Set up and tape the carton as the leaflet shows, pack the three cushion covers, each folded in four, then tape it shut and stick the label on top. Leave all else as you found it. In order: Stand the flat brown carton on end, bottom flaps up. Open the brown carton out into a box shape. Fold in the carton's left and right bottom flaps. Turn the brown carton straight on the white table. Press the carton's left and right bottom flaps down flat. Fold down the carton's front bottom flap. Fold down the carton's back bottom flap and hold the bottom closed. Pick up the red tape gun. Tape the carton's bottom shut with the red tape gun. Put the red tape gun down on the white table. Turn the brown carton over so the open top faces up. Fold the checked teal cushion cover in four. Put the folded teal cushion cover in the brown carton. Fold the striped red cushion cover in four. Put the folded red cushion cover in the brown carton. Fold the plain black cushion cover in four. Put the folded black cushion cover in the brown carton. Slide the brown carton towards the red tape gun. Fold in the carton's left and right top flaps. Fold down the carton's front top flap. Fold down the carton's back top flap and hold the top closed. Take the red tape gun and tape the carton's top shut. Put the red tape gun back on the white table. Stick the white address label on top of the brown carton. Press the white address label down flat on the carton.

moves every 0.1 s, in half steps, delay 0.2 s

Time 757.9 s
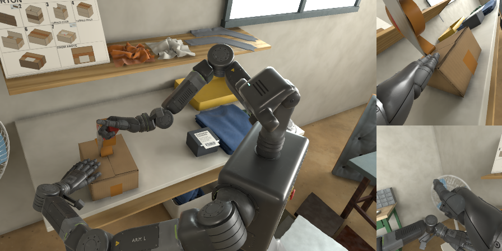C537 R451670441453544424415454526000t566594579i522544573m505542570r488544573l470552582e543621515 L427739457514590541471544415031t555396574i527355595m504345601r482354594l460377585e465693365

R520506464500500500500e484492480
R518504466500500500500e484494479
R518504466500500500500e484494479 Lm500503504
R520504466500500500500e484494479 Li500501501r500501502
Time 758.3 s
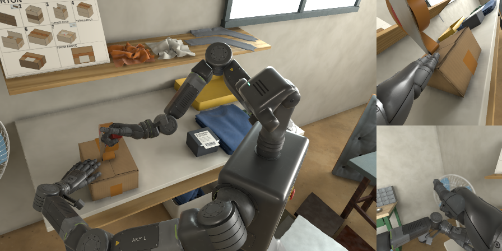C537 R455672434452546425415453525000t566594579i522544573m505542570r488544573l470552582e540618510 L427739457514590541471544415031t555396574i527355595m504346601r482354596l460377585e465693365

R520506466500500502500e482496477 Lm500504504
R520506466500500502500e483506483 Li500502501r500502502
R518506466500500500500e485518495 Li500502502m499504504r500502502
R518506466500498500500e484528499 Lm500504505r500501501
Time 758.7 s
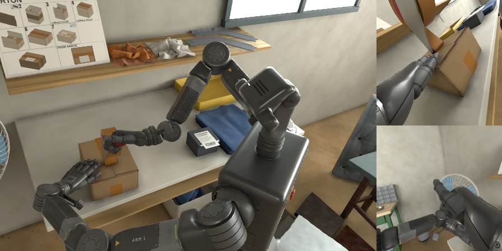C537 R458673426452547426416450523000t566594579i522544573m505542570r488544573l470552582e537617505 L427739457514590541471544415030t555396574i527356596m504346601r482354597l460377585e465693365

R520508466500500502500e484526503 Li499502503m500505505r500502502
R520508466500500502500e482532499 Lm500504505
R520508466500500500500e484530501
R518506466502500500500e482524493 Li500502502
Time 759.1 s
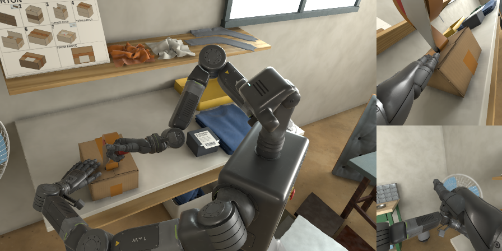C537 R462675419451549428417448522000t566594579i522544573m505542570r488544573l470552582e533621505 L427739457514590542471544415030t555396574i527356597m504347602r482355597l460377585e465693365

R517506472500500500500
R515504479498500500500
R508502488498500500500e491518497 Lr500501502
R505500495e497516505
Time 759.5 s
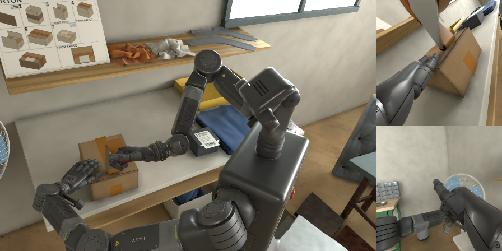C537 R465676413451550429417447520000t566594579i522544573m505542570r488544573l470552582e531624503 L427739457514590542471544415030t555396574i527357597m504347602r482355597l460377585e465693365

Re499512504
R502498502 Lm500504504
Lr500502502
R505504495498500500500 L502506500
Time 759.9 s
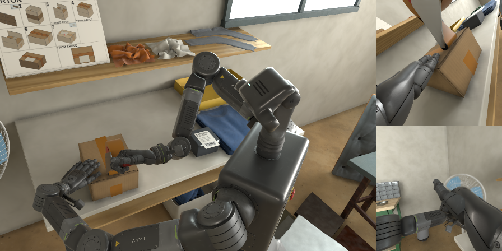C537 R466677412450551429418447520000t566594579i522544573m505542570r488544573l470552582e530625503 L427739457514590542471544415030t555396574i527357597m504347602r482355598l460377585e465693365

R508508488502500502500e491518497 L502508500
R511516482505500503500e485532495 L502510498r500501500
R514524475509500504500e478544490 Li500501502r500501501
R517528472511500506500e478546490
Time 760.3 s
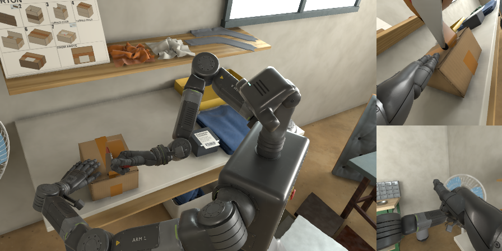C537 R466678411450551430418445519000t566594579i522544573m505542570r488544573l470552582e529626502 L427739457514590542471544415030t555396574i527357597m504347602r482355598l460377585e465693366

R517530472511500506500e477552488 Le497496496
R515532473511500506500e478556490 Li500501501
R515530473509500506500e479552485
R516536477509500506500e481558487 Lr500502502
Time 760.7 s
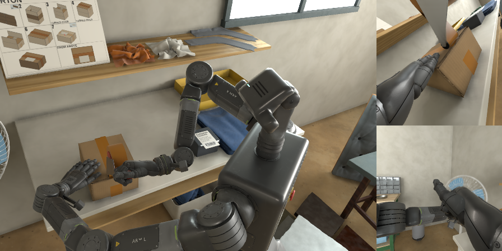C537 R469685404447556436421439512000t566594579i522544573m505542570r488544573l470552582e523637499 L427740457514590542471545415030t555396574i527356596m504346601r482354597l460377585e465693366

R514536477511500506500e486562490
R513534479509500506500e488560492 Li500502502
R513534481509500506500e492564489 Lm500505506r500503503
R513538481509500504500e494564491 Li499503502
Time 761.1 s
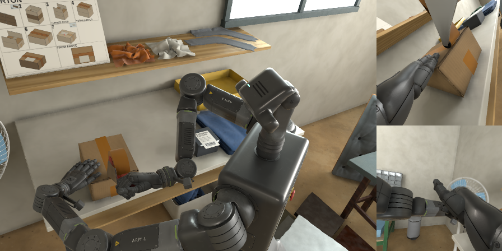C537 R472692400444559442424435506000t566594579i522544573m505542570r488544573l470552582e521646497 L427740457514590542471545415030t555396574i527355596m504346601r482355597l460377585e464693365

R511534482509500504500e499564492 Li499503503
R511536484509500504500e501564492 Lr500503503
R511534484509498504500e503560491 Li499503504r500503504
R510536486509498506500e505560493
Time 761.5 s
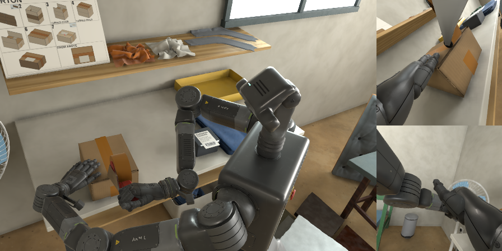C537 R474700396441562448428431499000t566594579i522544573m505542570r488544573l470552582e519658494 L427739457514590542471545415030t555396574i527357596m505346602r482355597l460377585e465693366

R508536490509500506500e509560494 Li500503503m500505505
R507538493509500504500e511560494
R505538493509500504500e513558496 Lm500505505
R505538493509500506500e515558495 Li500503504
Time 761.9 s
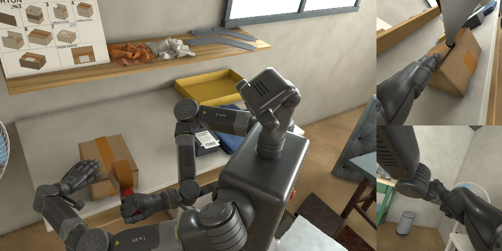C537 R476709392437564455432427490000t566594579i522544573m505542570r488544573l470552582e520673491 L427739457514589542471545415029t555396574i527357597m504347602r482355598l460377585e465693366

R503538495509500506500e518554497 Li500502503r500502503
R504538497511498506500e520552498 Li500503503
R502538500513498506500e522550498 Li500503503r500503503
R500540502511500506500e524550498 Lr501506506
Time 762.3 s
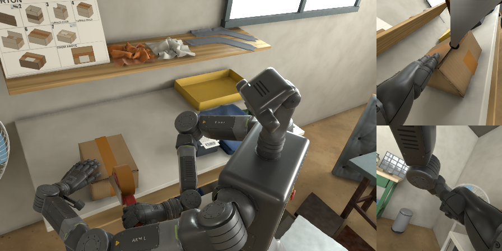C537 R476717390434565461436425484000t566594579i522544573m505542570r488544573l470552582e523685490 L427739457514589542471545415030t555396574i527357597m504347602r482355598l460377585e464693365

R498542502511500506500e526550497 Lr501505504
R499540504509500504500e526542499 Lr500501501
R497530509505500503500e523530502 Lr500501501
R499514506i500499496r500500496l500499498e513516502
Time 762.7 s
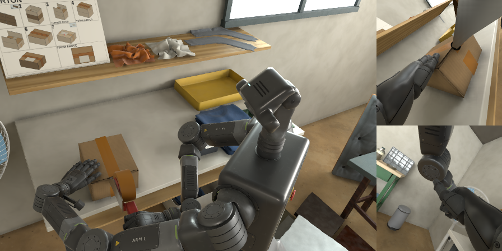C537 R477726390431565468439424476000t566594579i522544573m505542570r488543573l470552582e528695488 L427739457514589542472545415029t555396574i527357597m504347602r482356598l460377585e464693365

Rm500501495 Li500502503
R499496504504498501500l500499497 Lm500504505
hold
Rm500501495l501499497 Li500502502
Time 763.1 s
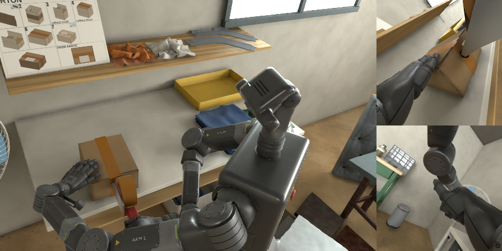C537 R477730390431565468440424477000t566594579i522544573m505541570r489542572l471550582e530698488 L427739457514589542472545415030t555396574i527356597m504347602r482355597l460377585e465693365

R497494509 Li500501502m500504504
R496496511t498501501e506502509
R494498511e512510510 Li500502502
R496502511l500499497e514512508 Li500504504m501505505
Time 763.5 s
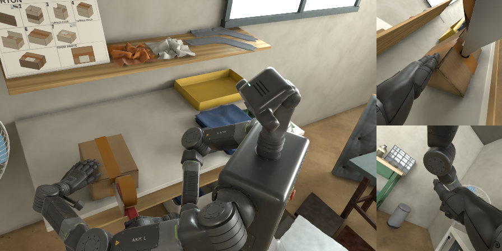C537 R477730390431565467440424476000t566594579i522544572m505541570r489542572l471550581e531699489 L427739457514589542472545415030t555396574i527356596m504346602r482355597l460377585e465693366

R497506509t497502500e513512504 Li501503503r501503503
R497506507e513512504
R497498507e509510504
R497484507e505504507 Lm501505505r502503503
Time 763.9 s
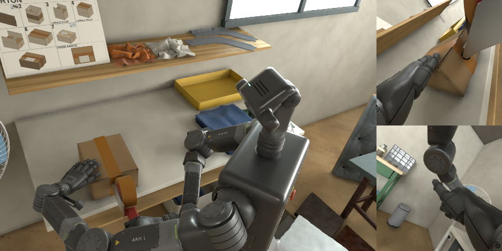C537 R477732391431565468439424476000t568593580i522544572m505541570r489542572l471550581e534702490 L427739457514590542472544415030t555396574i526356597m504347602r482355597l460377585e464693366

R495476507502500502500
R497472507 Lm502505506r502503504
R497474507r499500496l500499497 Li501503503m502506506r502504504
R497472507504498501500 Lm502505506r501503504
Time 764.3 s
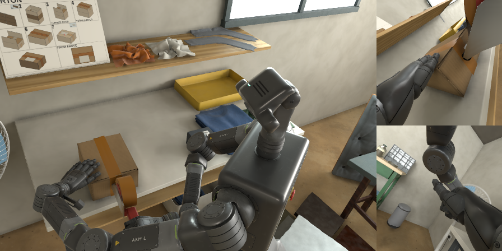C537 R476731391431565467439424477000t568593580i522544572m505541570r489542572l472549582e536705490 L427739457514590542472545415030t555396574i526356597m504347602r482355597l460377585e464693365

R497472507 Li501503503r501502503
R499472506r500501495l500499497 Lr501503503
R499472506505500503500 Lr501503503
R497474507
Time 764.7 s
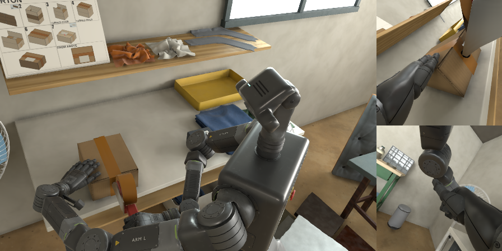C537 R476726391432565466438424478000t568593580i522544572m505541570r488541572l472549581e535703491 L427739457514589542472545415030t555396574i527357597m504347602r483355598l460377585e464693365

R497478507504498501500l500499497
Rr500501495
Rm500501495 Lr501502503
R499494504l500499497
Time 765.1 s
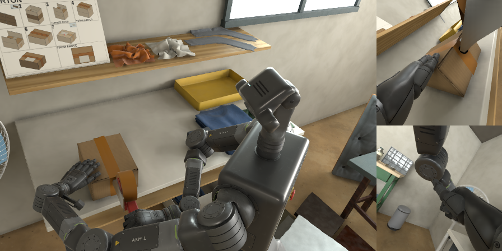C537 R476723391432565465438424479000t568593580i522544572m505541570r488541572l472548581e535702492 L427739457514589542472545415030t555396574i527357597m504347602r483355598l460377585e464693365

hold
R499490504 Lr501501502
R497484505
R497482505l500499497 Lr500503503
